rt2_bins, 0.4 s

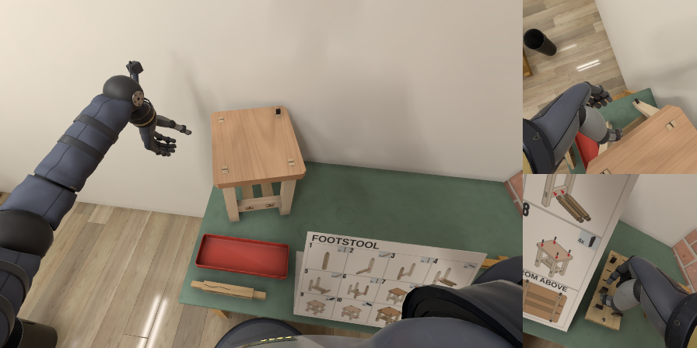R 106 -594 62, 16 20 -97, 91 -40 7, 11, tips 15 28 124, 15 65 126, 6 43 74, -10 40 66, -21 39 60. L 672 95 333, 14 -68 -72, -25 -72 64, 58, tips 15 -10 124, 21 -84 125, 4 -83 125, -12 -84 122, -28 -86 110. Base. Head -14 54. Camera 122 -18 842, 58 -14 -80, -24 -97 0

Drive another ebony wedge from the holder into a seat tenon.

0 129 128 119 128 128 128 226 128 128 128 128 128 128 128 128 128 128 128 128 128 128 128 128 128 128 128 128 128 101 128 128 128 128 128 128 128 128 128 128 128 128 128 128 128 128 128 128 128 128
